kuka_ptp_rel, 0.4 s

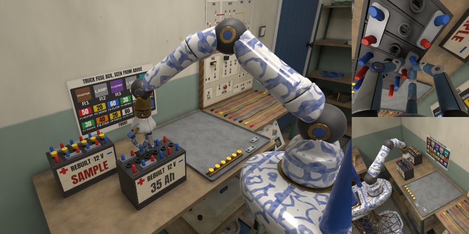R joints -17 45 18 84 -20 49 41, 553 266 173, 10 2 -99, 99 1 10, 15, tips 0 -21 147, 6 11 143, -7 11 143. Torso joints 593. Base. Camera -104 615 666, 71 -55 -45, -63 -77 -4

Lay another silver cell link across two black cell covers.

GRIP(19.5)
SET_thumb({thumb_x 0.0, thumb_y -19.5, thumb_z 7.2})
SET_index({index_x 10.5, index_y 13.5, index_z 7.5})
SET_middle({middle_x -8.8, middle_y 12.9, middle_z 6.4})
